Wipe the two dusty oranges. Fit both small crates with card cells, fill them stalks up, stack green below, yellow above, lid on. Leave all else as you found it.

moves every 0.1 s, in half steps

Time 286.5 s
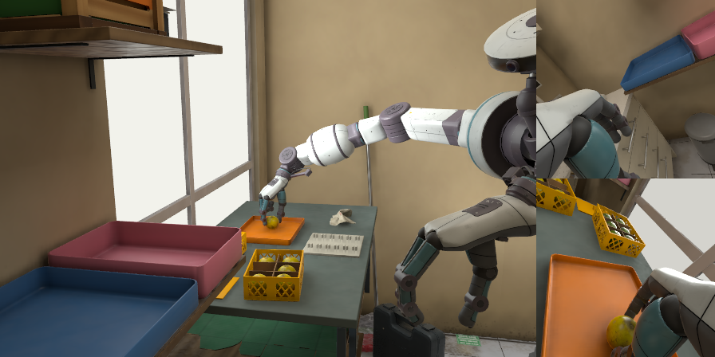C511 R499629719497600498420496440027t521525653i522591655m509554583e614537696 L555573403480598496596520519060t521482654i534403655m509402655e695543364

R500452500
R498422494
R499404484m500501498
R498414456
R497440426
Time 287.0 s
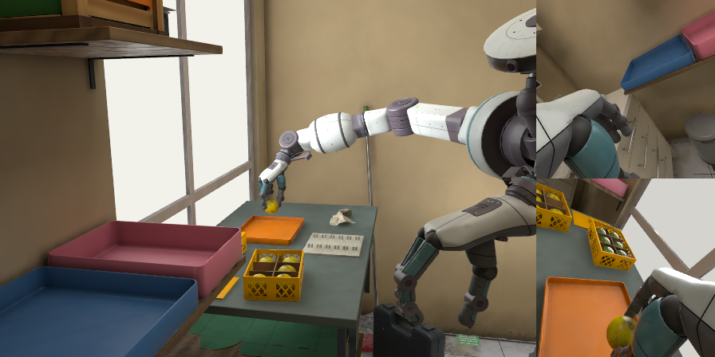C511 R499613717497600498420496440028t521525653i522591655m509554580e621531699 L555573403480598496596520519060t521482654i534403655m509402655e695543364

R496470402
R494486394
R494496392
R494496390498498500500
R496496390
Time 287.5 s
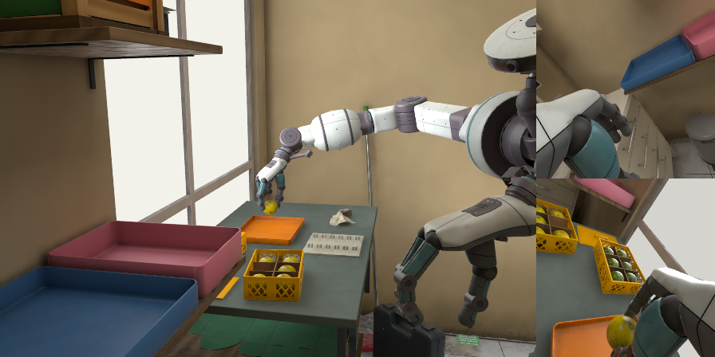C511 R497607689497600499420497440028t521525653i522591655m509555579e626530700 L555573403480598496596520519060t521482654i534403655m509402655e695543364

R496496390e498498500
R496498390e490496498
R494498390e484492495
R494496392e480488493
R496498392e474486491
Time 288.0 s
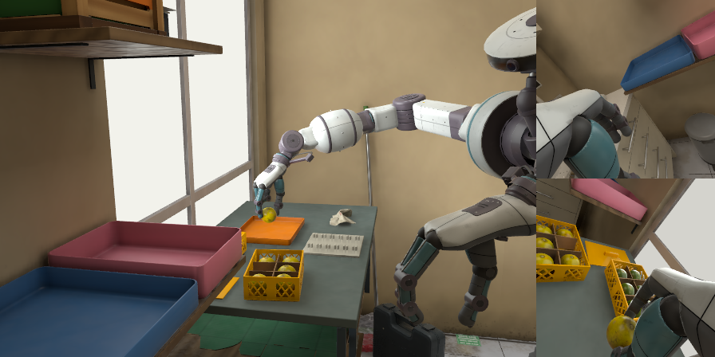C511 R496606660497600498420497439028t521525653i522591655m509555579e624528699 L555573403480598496596520519060t521482654i534403655m509402655e695543364

R496496392e470484489
R496496392e466480487
R496496392e459478482
R494496390e457474480
R496498390e451474476
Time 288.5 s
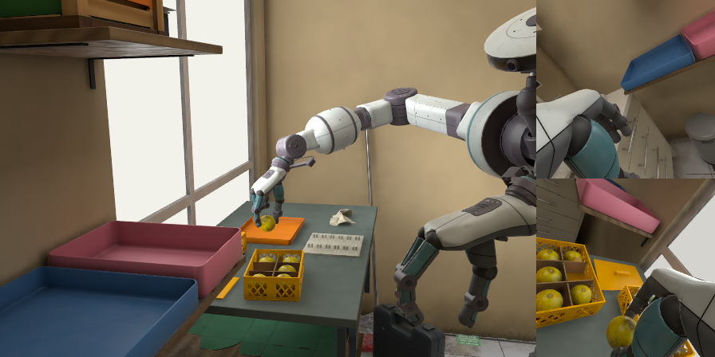C511 R494605632497600498420497439028t521525653i522591655m509555579e615522695 L555573403480598496596520519060t521482654i534403655m509402655e695542364

R496496392500498500500
R496496392
R494496392
R494496392
R494496394
